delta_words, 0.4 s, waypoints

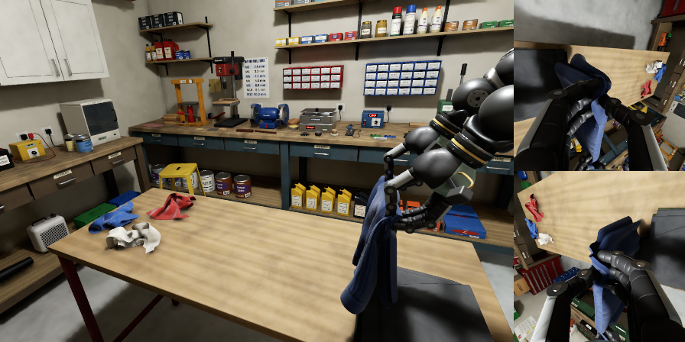R 320 283 608, -50 84 22, 77 55 -32, 2, tips 0 -6 142, 23 7 145, 0 13 146, -23 6 144. L 245 279 438, -50 84 23, -76 -55 34, 3, tips 0 6 143, 23 -7 145, 0 -14 147, -23 -8 145. Base. Camera 1463, -2 37 93, 100 5 0

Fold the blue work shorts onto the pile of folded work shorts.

R left 17 down 27 away 15 ccw 1 tipleft 1 close 2t500510496i500497499m500490496r500498499 L left 14 down 27 away 14 tipaway 1 ccw 1 tipleft 1 close 3t500489494i500504498m500510496r500505498 B500500500
